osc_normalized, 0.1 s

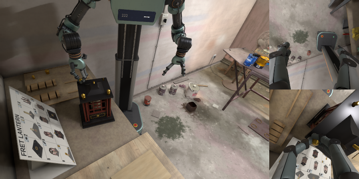R 375 -337 1093, 3 4 -100, 47 88 5, 0, tips 0 -10 144, 12 1 144, -12 12 145. L 269 287 1056, 0 0 -100, 0 -100 0, 126, tips 0 75 145, 12 -74 147, -12 -74 147. Base. Camera 1089 -194 1669, -72 19 -67, 15 98 11

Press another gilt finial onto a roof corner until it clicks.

[-0.001, 0.001, -0.006, 0.000, 0.000, 0.000, 1.00, 0.000, 0.000, 0.000, 0.000, 0.015, 0.009, 0.000, -0.008, -0.004, -0.003, 0.001, 0.000, 0.000, 0.000, 0.000, -1.00, 0.000, 0.000, 0.000, 0.000, 0.000, 0.000, 0.000, 0.000, 0.000, 0.000, 0.000, 0.000]
